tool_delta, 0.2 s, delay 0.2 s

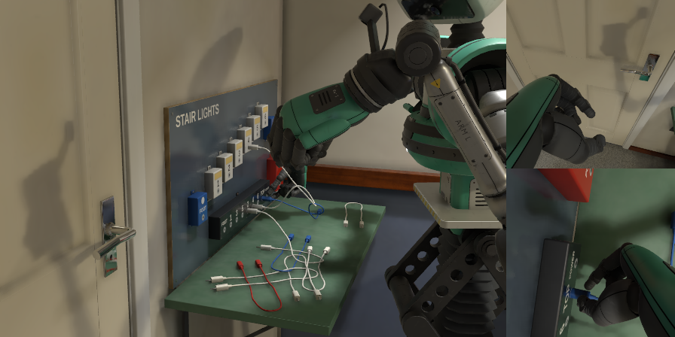R 62 500 1786, -73 60 -31, 30 70 65, 2, tips 17 36 124, 16 61 125, 7 45 63, -10 43 56, -22 42 51. L 59 170 791, -11 81 57, 98 -1 20, 14, tips 15 -26 124, 15 -67 125, 6 -43 74, -10 -41 66, -21 -39 60. Base. Camera 1389, 0 23 97, 100 -1 0

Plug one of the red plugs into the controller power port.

R472459420462504520511t498491500i499506500m500498508r500497507l500499504 L500500500500500500501t500499500i500500500m500500500r500500500l500500499
